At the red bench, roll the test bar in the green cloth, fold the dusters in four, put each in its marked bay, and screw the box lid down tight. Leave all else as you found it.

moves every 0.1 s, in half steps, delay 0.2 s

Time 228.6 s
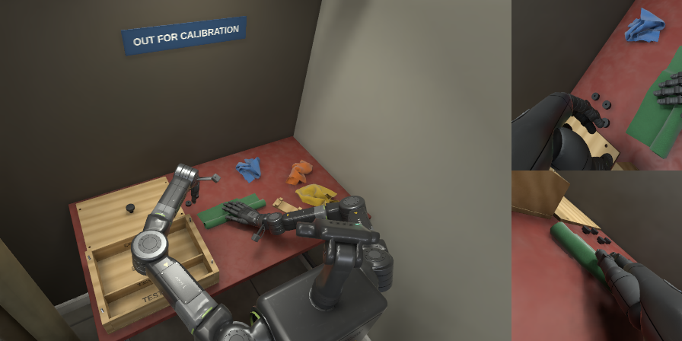C544 R507802472467592520427461556030t556603575i527644597m504654602r483645597l460623585e614736446 L461753467501600491508491401036t515479624i524427625m506428625r490460566l479461560e447701370

R512492477
hold
hold
R512498477
R522498458
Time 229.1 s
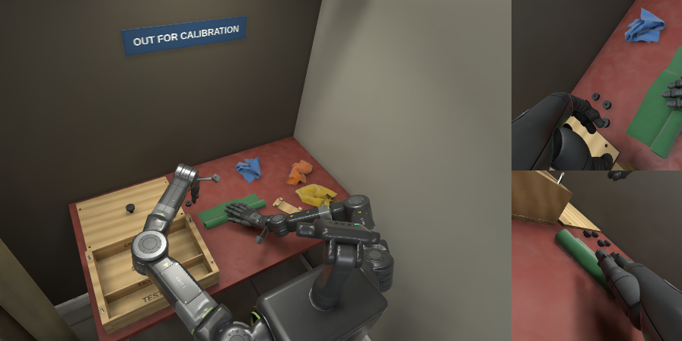C544 R510799467467592520427462556030t556603575i527644597m504654602r483645597l460623585e617735446 L461753467501600492508492401036t515479624i524427625m506428625r490460566l479461560e447701370

R519498464
hold
R501498497
hold
hold
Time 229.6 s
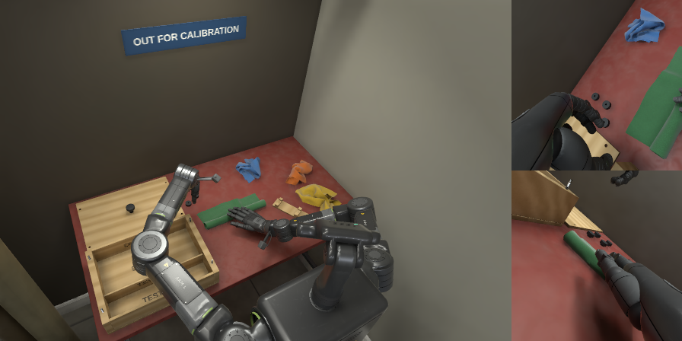C544 R513799461467592520427462556030t556603575i527644597m504654602r483645597l460623585e621736444 L461753467501600492508492401036t515479624i524427625m506428625r490460566l479461560e447701370

R499500498
R501504497
R501508497
R499508498
R499508498
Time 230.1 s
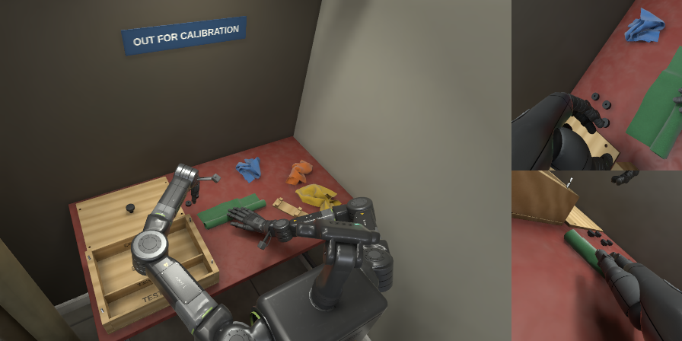C544 R513800461467592520427462556030t556603575i527644597m504654602r483645597l460623585e621736444 L461753467501600492508491401036t515479624i524427625m506428625r490460566l479461560e447701370

R501510497
R501510497
R499508498
R499506498
hold
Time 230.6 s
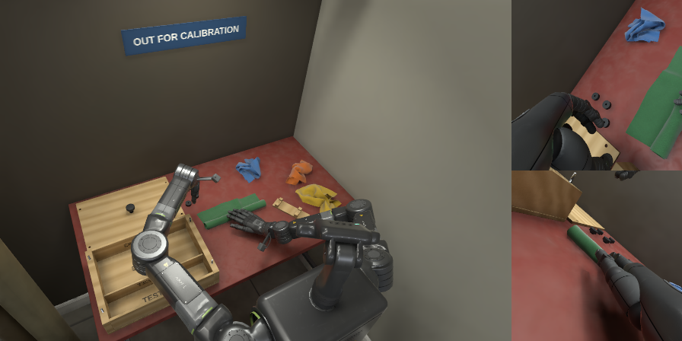C544 R513802461467592520427462556030t556603575i527644597m504654602r483645597l460623585e620738444 L461753467501600492508491401036t515479624i524427625m506428625r490460566l479461560e447701370

R501498497
hold
hold
hold
hold
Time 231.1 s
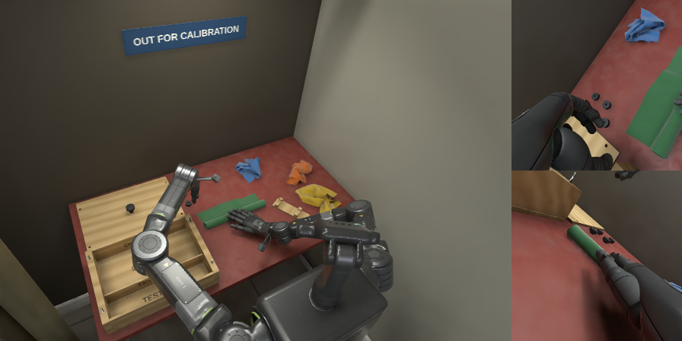C544 R513802461467592520427461556031t556603575i527644597m504654601r483645597l460623585e620739443 L461753467501600491508491401036t515479624i524427625m506428625r490460566l479461560e447701370

hold
hold
hold
R498502501
R496502506
R492504512
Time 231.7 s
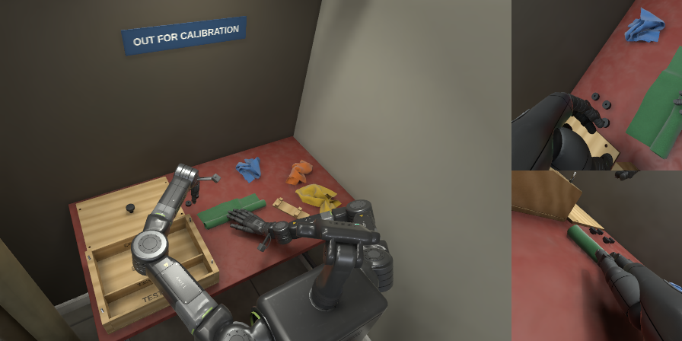C544 R513802461467592520427461556031t556603575i527644597m504654601r483645597l460623585e620739443 L461753467501600492508491401036t515479624i524427625m506428625r490460566l479461560e447701370

R491504515
R489504515
R492504516
R492504516
R491504515
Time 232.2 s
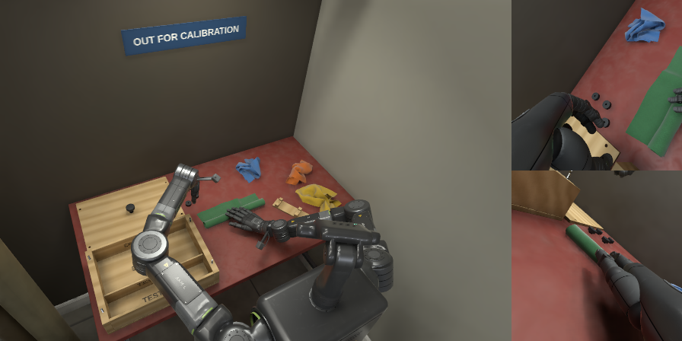C544 R511803465467592521427461556031t556603575i527645595m504654602r483645597l460624584e619739444 L461753467501600492508492401036t515479624i524427625m506428625r490460566l479461560e447701370

R491502515
R491502515
R491502515
R492504516
R492502516
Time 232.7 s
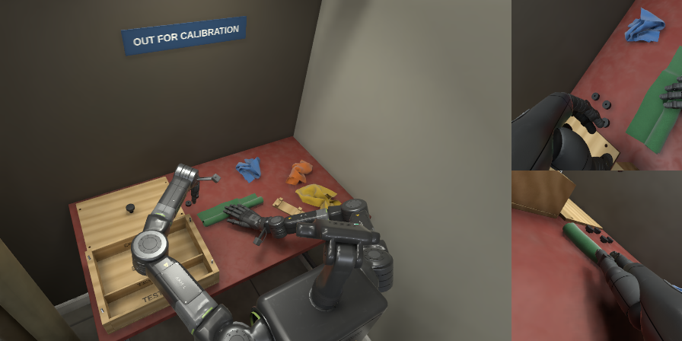C544 R509803469467592520427461556031t556603575i527645595m504654602r483645597l460624584e616739444 L461753467501600492508491401036t515479624i524427625m506428625r490460566l479461560e447701370

R491502515
R491504515
R492504516
R492504516
R491504515
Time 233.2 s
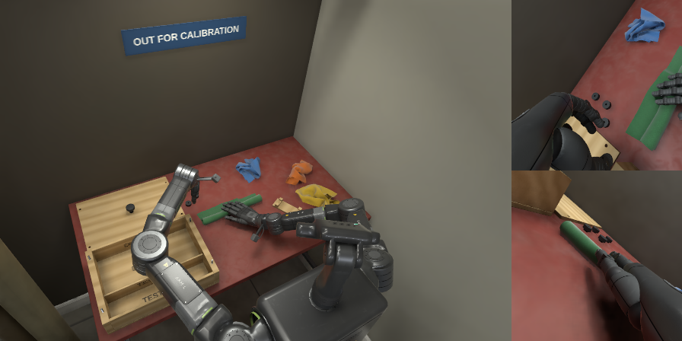C544 R506804473467592520427461556031t556603575i527645595m504654602r483645597l460624584e613739445 L461753467501600492508492401036t515479624i524427625m506428625r490460566l479461560e447701370

R491502515
R492502516
R492504516
R492502516
R493502514
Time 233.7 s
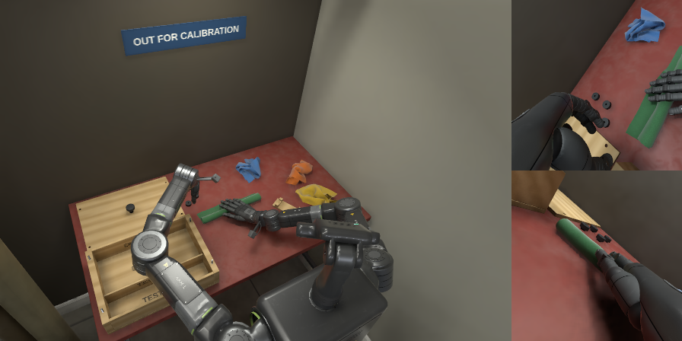C544 R504804478467592520427461556031t556603575i527645596m504654602r483645597l460624584e610738445 L461753467501600492508492401036t515479624i524427625m506428625r490460566l479461560e447701370

hold
hold
hold
R503484497
R506470493
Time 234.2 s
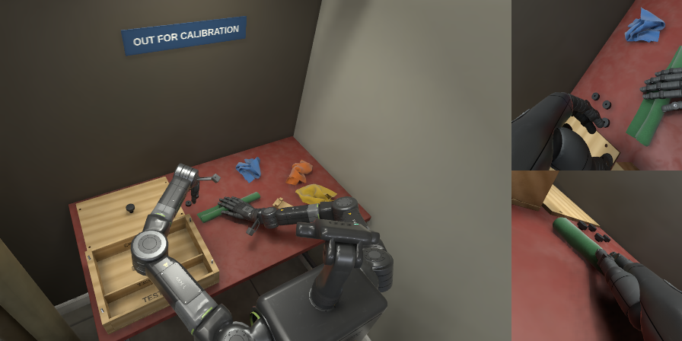C544 R502805481467592520427462556030t556603575i527644596m504654602r483645597l460623585e607738445 L461753467501600492508492401036t515479624i524427625m506428625r490460566l479461560e447701370

R508464488
R511470480
R514482472
R511492480
R504498490
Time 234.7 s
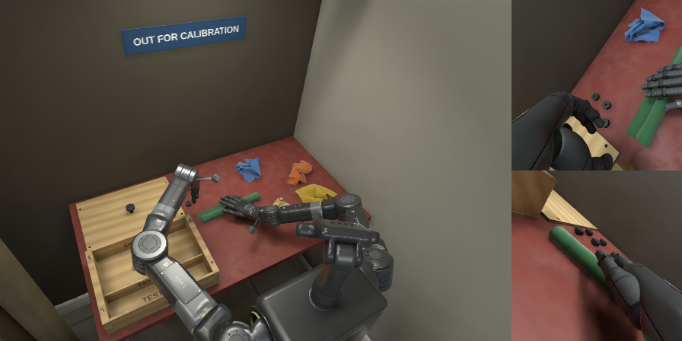C544 R504799478467592520427462556030t556603575i527644597m504654602r483645597l460623585e610735446 L461753467501600491508491401036t515479624i524427625m506428625r490460566l479461560e447701370

hold
hold
R510498478
R520496461
R518498466
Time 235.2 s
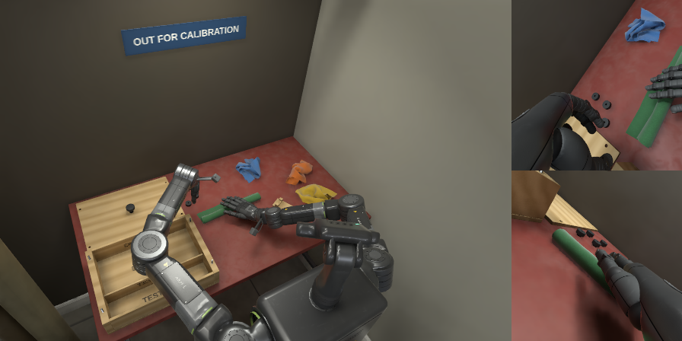C544 R505799476467592520427462556030t556603575i527644597m504654602r483645597l460623585e612735446 L461753467501600492508491401036t515479624i524427625m506428625r490460566l479461560e447701370

hold
hold
R499498498
hold
R501500497
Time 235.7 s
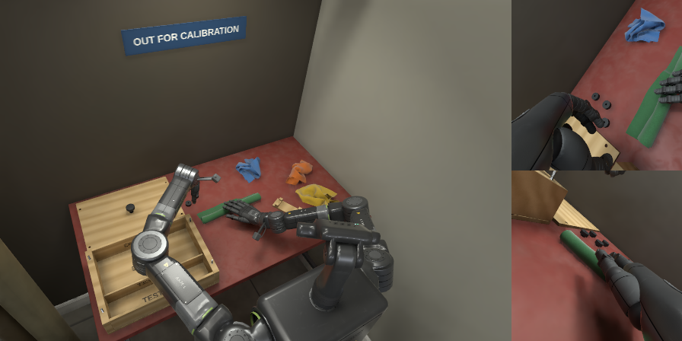C544 R508799471467592520427462556030t556603575i527644597m504654602r483645597l460623585e616736445 L461753467501600492508492401036t515479624i524427625m506428625r490460566l479461560e447701370

R501504497
R499508498
R499508498
R499508498
R500508500
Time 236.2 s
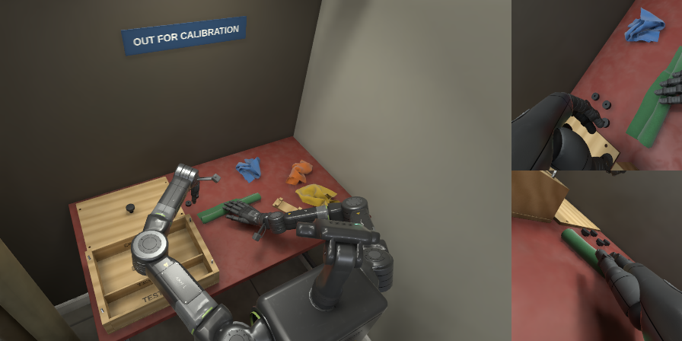C544 R508800471467592520427462556030t556603575i527644597m504654602r483645597l460623585e616737445 L461753467501600492508491401036t515479624i524427625m506428625r490460566l479461560e447701370

R502510499
R501510497
R501508497
R501496497
hold
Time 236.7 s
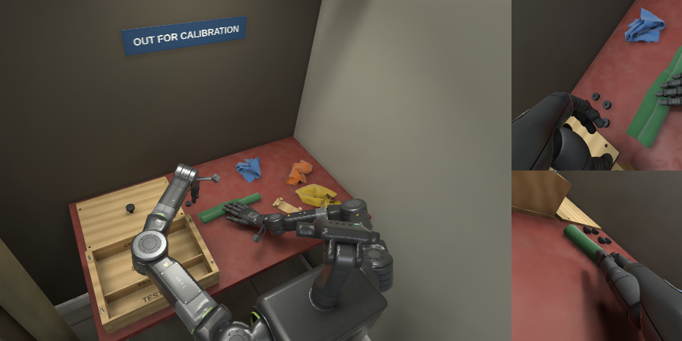C544 R508802471467592520427461556031t556603575i527645596m504654602r483645597l460624584e615739444 L461753467501600492508492401036t515479624i524427625m506428625r490460566l479461560e447701370

hold
hold
hold
hold
hold
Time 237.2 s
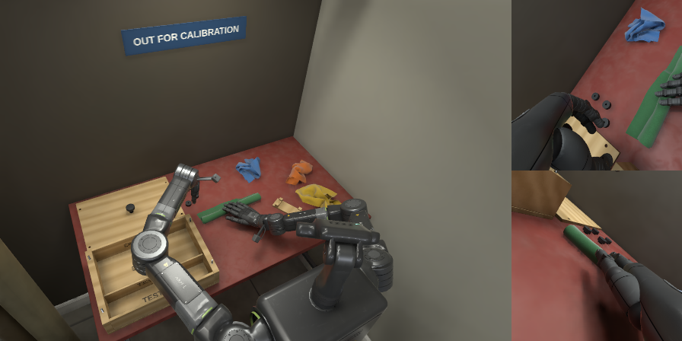C544 R508802471467592520427462556031t556603575i527644596m504654602r483645597l460623585e615739444 L461753467501600491508491401036t515479624i524427625m506428625r490460566l479461560e447701370

hold
R499502503
R495504509
R492504512
R491502515
R491502515
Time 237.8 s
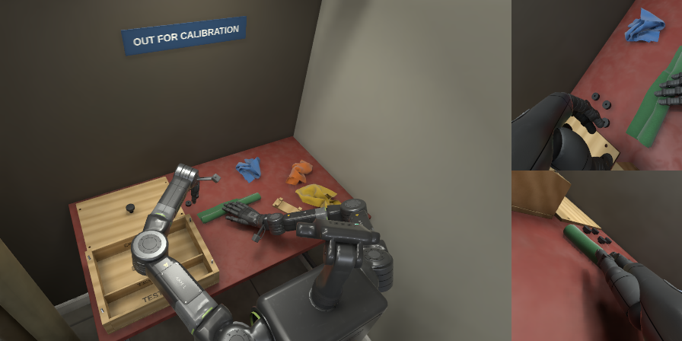C544 R507802472467592520427461556031t556603575i527645596m504654602r483645597l460624584e615739444 L461753467501600492508492401036t515479624i524427625m506428625r490460566l479461560e447701370

R491504515
R491502515
R491502515
R492502516
R491502515
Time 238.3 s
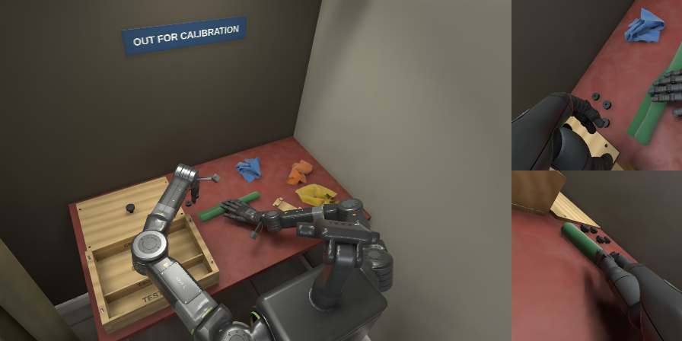C544 R505803476467592520427461556031t556603575i527645595m504654602r483645597l460624584e612739445 L461753467501600492508491401036t515479624i524427625m506428625r490460566l479461560e447701370

R492502516
R491500515
R491500515
R492502516
R492502516
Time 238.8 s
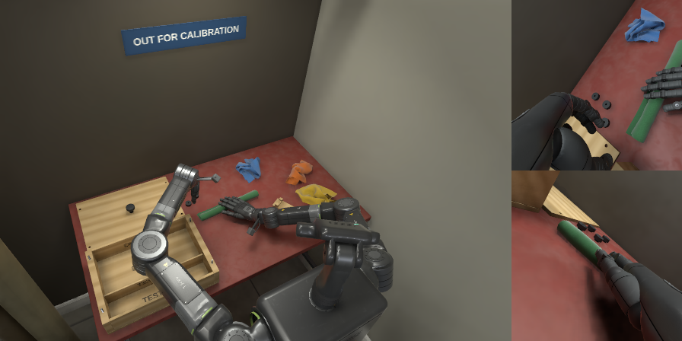C544 R502804480467592520427462556031t556603575i527644596m504654602r483645597l460623585e608739445 L461753467501600492508492401036t515479624i524427625m506428625r490460566l479461560e447701370

R491500515
R492500512
hold
hold
hold
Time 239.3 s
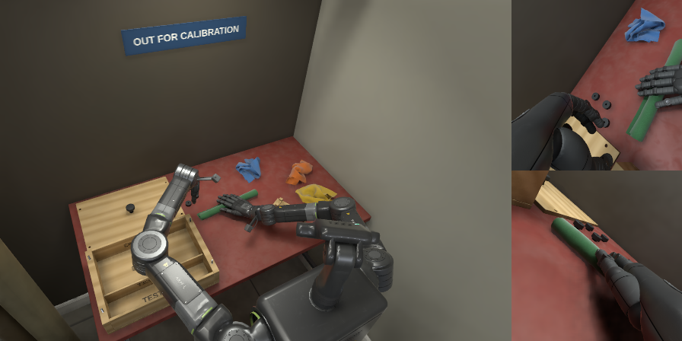C544 R500805484467592520427462556030t556603575i527644597m504654602r483645597l460623585e605738445 L461753467501600492508492401036t515479624i524427625m506428625r490460566l479461560e447701370

R502468499
R500436500
R500418500
R503420497
R511436500
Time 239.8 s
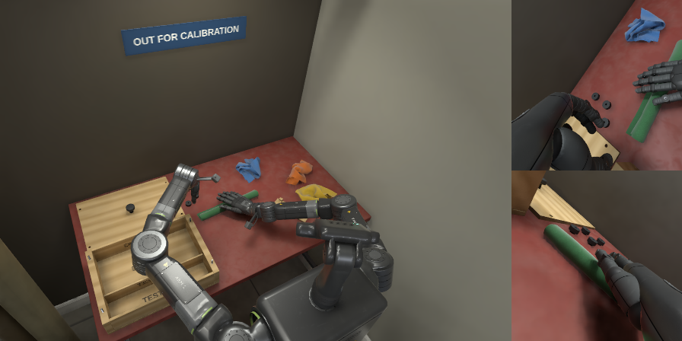C544 R500799485467592520427462556030t556603575i527644597m504654602r483645597l460623585e606734447 L461753467501600491508491401036t515479624i524427625m506428625r490460566l479461560e447701370

hold
hold
R499498498
hold
R501496497
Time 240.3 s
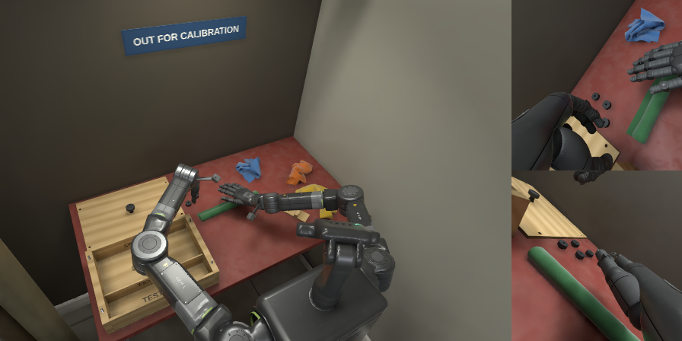C544 R501787485467592520427462556030t556603575i527644597m504654602r483645597l460623585e609726449 L461753467501600492508492401036t515479624i524427625m506428625r490460566l479461560e447701370

R511480500499500498500
R520460502500500496500
R537452506500500494500
R556458509497498493500
R565462514497498493500
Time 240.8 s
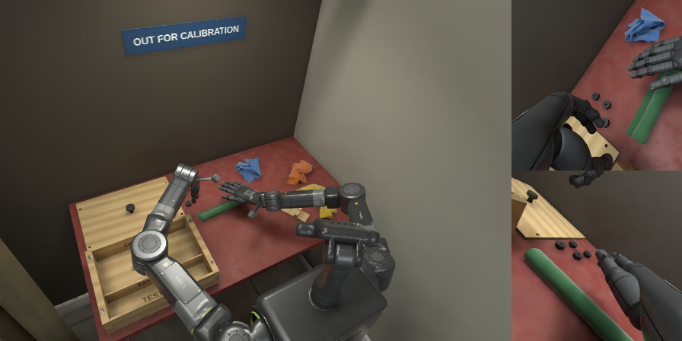C544 R503783486468593520426463556030t556603575i527644597m504654602r483645597l460623585e610722450 L461753467501600491508491401036t515479624i524427625m506428625r490460566l479461560e447701370

R566464513497498493500e544440497
R566464513497498493500
R566462513496500491500
R566466513496498491500
R569470514496498491500
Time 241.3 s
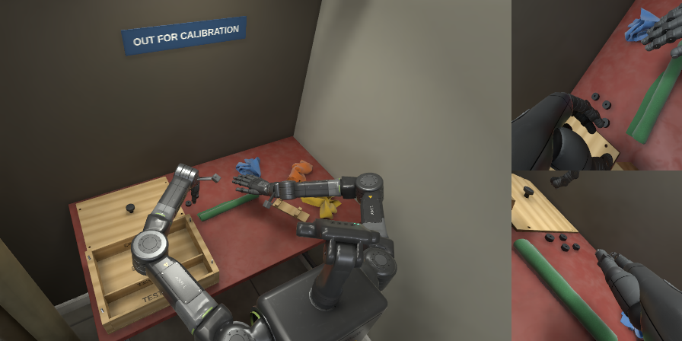C544 R519774489474595517423469556030t556603575i527644597m504654602r483645597l460623585e623708449 L461753467501600491508491401036t515479624i524427625m506428625r490460566l479461560e447701370

R572478515497498493500
R572484517497496493500e540468481
R573488519496496495500e542490482
R571492520496496495500e550506479
R572492517495494493500e550520479
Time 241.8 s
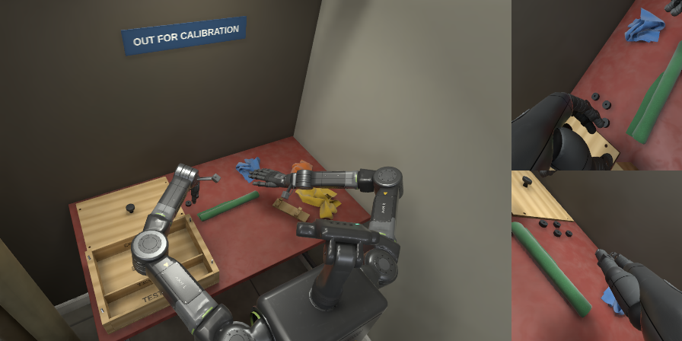C544 R538767493480597514420476555030t556603575i527644597m504654602r483645597l460623585e634697445 L461753467501600492508491401036t515479624i524427625m506428625r490460566l479461560e447701370

R574496517497494493500e545520479
R572492517498494494500
R571492518497496493500
R572492517495496493500
R568492517496494495500
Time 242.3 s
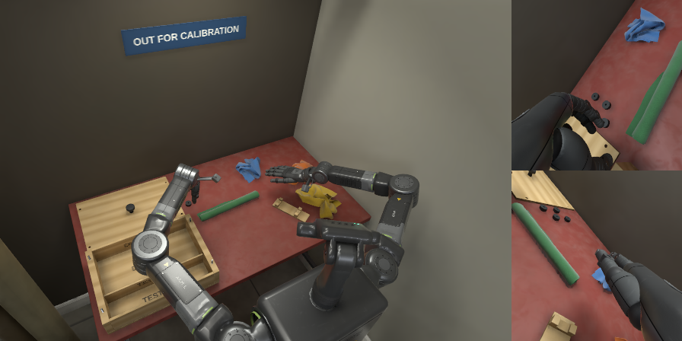C544 R557766499484598510417481553030t556603575i527644597m504654602r483645597l460623585e646700439 L462753467501600491508491401036t515479624i524427625m506428625r490460566l479461560e447701370

R546494511498496496500
hold
hold
R498498496
hold
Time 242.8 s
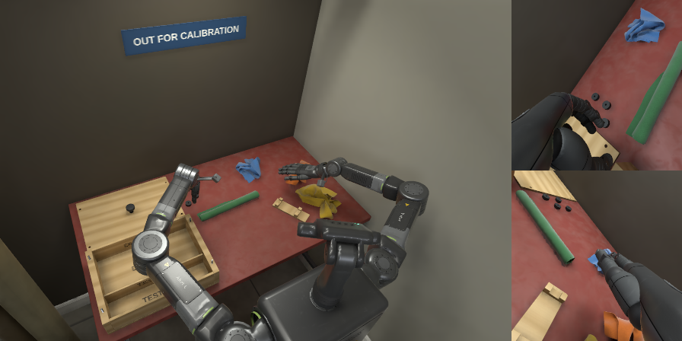C544 R571765503488599507415486550030t556603575i527644597m504654602r483645597l460623585e652703435 L462753467501600492508491401036t515479624i524427625m506428625r490460566l479461560e447701370

L510504502502496499500t500505500i500495500m500494500
L528516514503488501500t500507500i500493500m500493500
L542526523505484502500m500494500
R499496498 L548530527505480502500
L548532527505480502500
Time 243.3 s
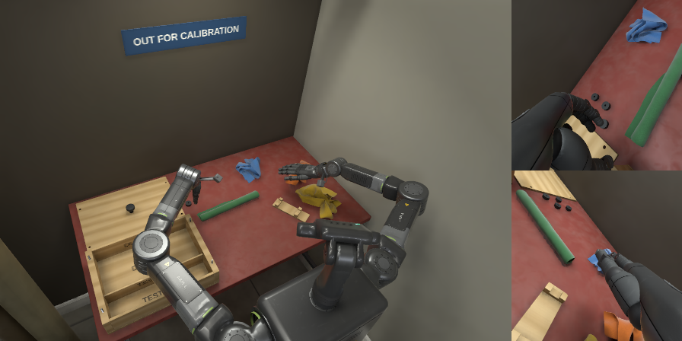C544 R571765502488599507415486550030t556603575i527644597m504654602r483645597l460623585e652703435 L464754469501600492512492401044t515482624i524423625m506423626r490460566l479461560e449702371

L546530526505480502500
L546530526507480501500
L547530528507480501500e548510536
L547530528505480502500e555510538
L548530527505480502500
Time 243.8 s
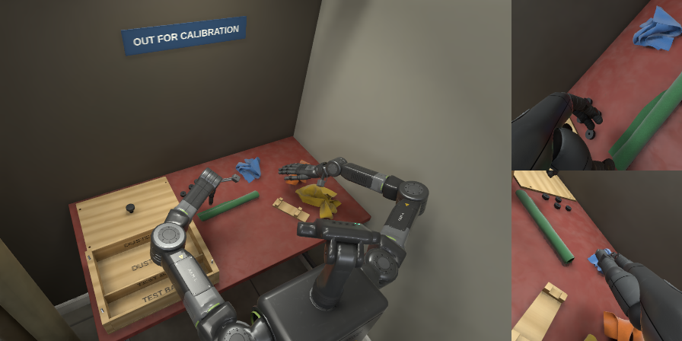C544 R571765503488599507415486550030t556603575i527644597m504654602r483645597l460623585e652703435 L476763477500600497529497404049t515485624i524421625m506421626r490460566l479461560e458705379

L548530527505480502500
L547530528506480504500
L546532526508480503500e566546529
L542538523507480501500e568560523
L533548517504484500500e563564515
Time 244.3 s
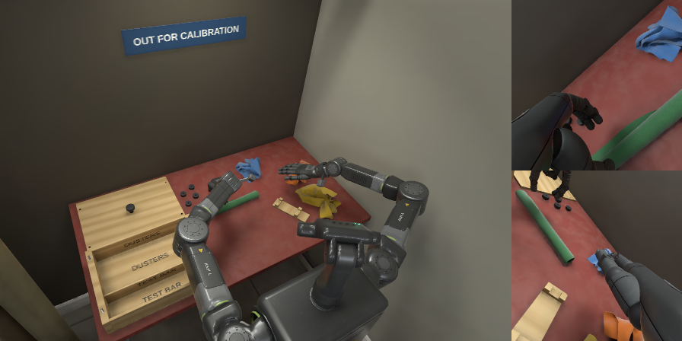C544 R571765503488599507415486550030t556603575i527644597m504654602r483645597l460623585e652703435 L488771485499600501546502411049t515485624i524421625m506421626r490460566l479461560e473709388

L522556510503492501500e555554512
L510562504
L502560499
L498550496
L498526496
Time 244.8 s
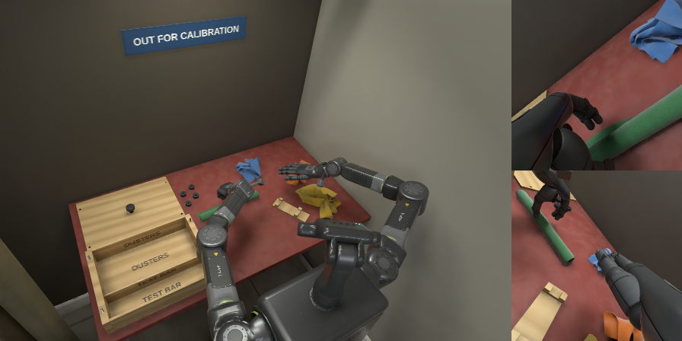C544 R571765503488599507415486550030t556603575i527644597m504654602r483645597l460623585e652703436 L496785490498600504555505417049t515485624i524421625m506421626r490460566l479461560e486723392

hold
hold
hold
Lt500494500i500505500m500505500
Lt500489500i500510500m500511500
Lt500488500i500512500m500512500
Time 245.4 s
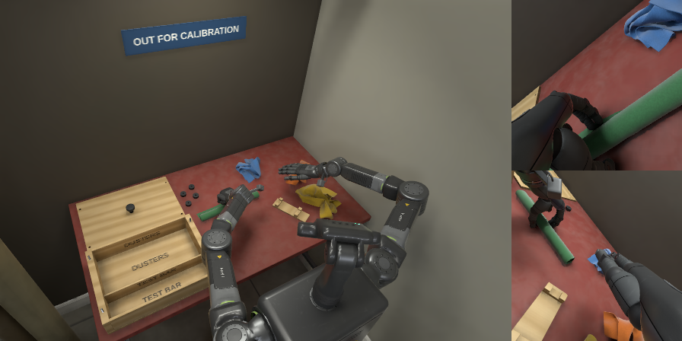C544 R571765503488599507415486550030t556603575i527644597m504654602r483645597l460623585e652703435 L496792490497600504555505417049t515485624i524421625m506421626r490460566l479461560e489727392

Lt500489500i500511500m500513500
Lt500490500i500511500m500511500
Lt500491500i500504500m500506499
Lt500500499i500506500m500503499
Lt500491498i499505499m500507498
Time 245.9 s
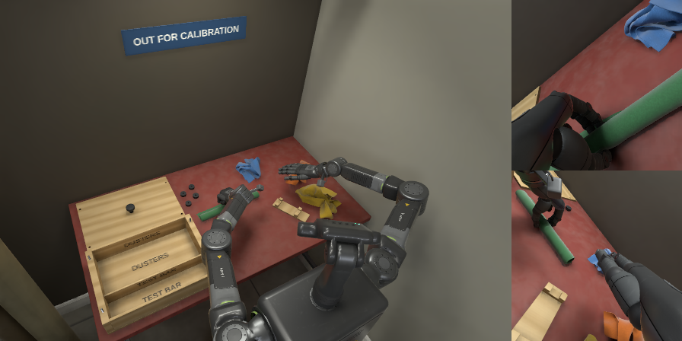C544 R571765503488599507415486550030t556603575i527644597m504654602r483645597l460623585e652703435 L496792490497600504555505417024t515474625i524435626m506435627r490460566l479461560e489727392

Lt501480494i498511497m499512496r500500498l500500498
Lt503469490i498515495m499516493r500500497l501500497
Lt503466487i498516494m499518492
Lr500500497l501499497
Lr500500497
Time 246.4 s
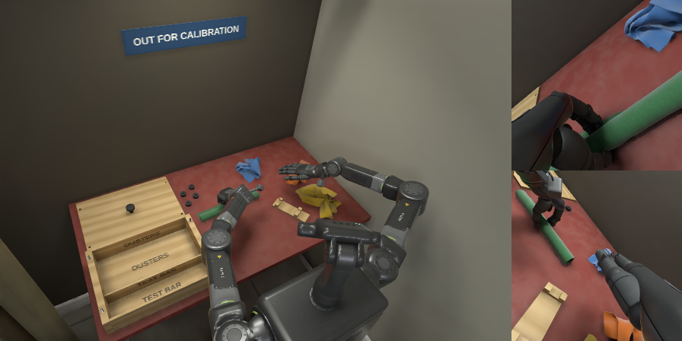C544 R571765503488599507415486550030t556603575i527644597m504654602r483645597l460623585e652703436 L496792490497600504555505417022t515474625i524437626m506437626r491460564l479461558e489727392

Lt503467488l500500498
Lr499500497l500500498
Ll500500498
Lr500499497l500499498
Ll500499498
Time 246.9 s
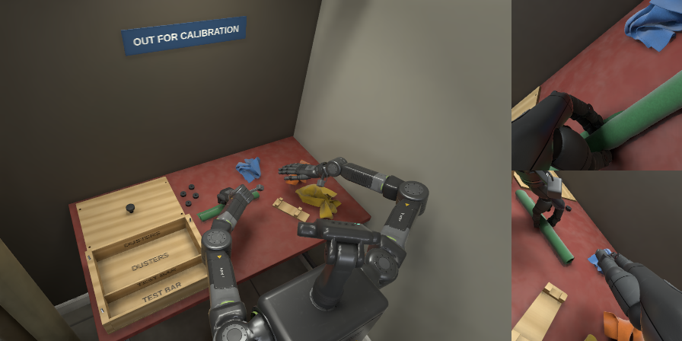C544 R571765503488599507415486550030t556603575i527644597m504654602r483645597l460623585e652703436 L496792490497600504555505417021t515474625i525437626m507437626r490460560l479460554e489727392

Lr500499498
Lr499499499l500499499
Ll500499499
Lr500499499
Lr500498499
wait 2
L500492496
L500486496
L499482498
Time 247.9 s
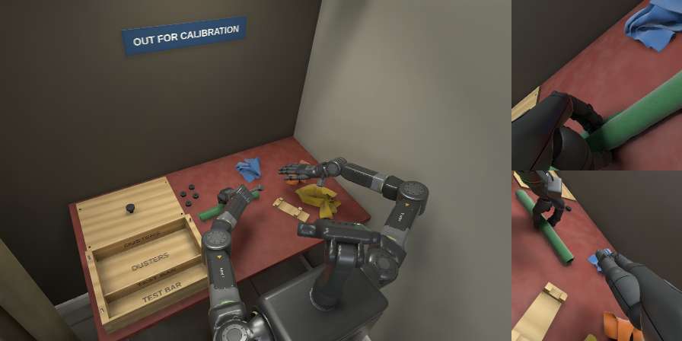C544 R571765503488599507415486550030t556603575i527644597m504654602r483645597l460623585e652703436 L496792490497600504555505417021t515474625i525437626m507437626r490457556l478458551e489727392

L499478498
L498474496
L498474496
L498472496
L498476496
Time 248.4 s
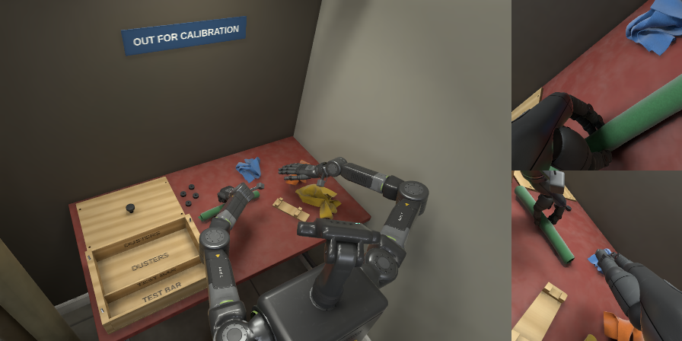C544 R571765503488599507415486550030t556603575i527644597m504654602r483645597l460623585e652703435 L496788490497600504555505417022t515474625i525437626m507437626r490457556l478458551e488726392

L498482496
hold
hold
hold
hold
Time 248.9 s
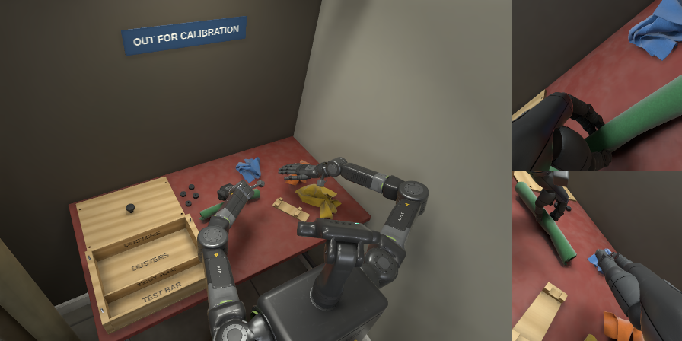C544 R571765503488599507415486550030t556603575i527644597m504654602r483645597l460623585e652703435 L496786490497600504555505417022t515474625i525437626m507437626r490457556l478458551e486724392

hold
L500492496
hold
hold
L500494496
hold
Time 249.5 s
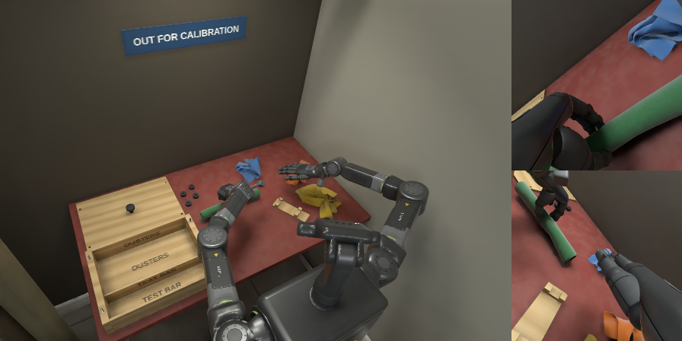C544 R571765503488599507415486550030t556603575i527644597m504654602r483645597l460623585e652703435 L496785490497600504555505417022t515474625i525437626m507437626r490457556l478458551e486724392

hold
hold
L501466491
L503440486
L502424484e473458498
L502428484500502500500e477460497
